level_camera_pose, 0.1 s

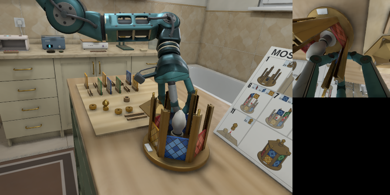R 107 244 491, 27 95 -13, 21 7 97, 22, tips 0 -19 153, 17 10 153, -17 10 153. Base. Camera 324, 3 39 92, 100 -7 0
R527561373527595487521507597022t500500500i500500500m500500500 B500500500

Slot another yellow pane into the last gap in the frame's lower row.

R527551373
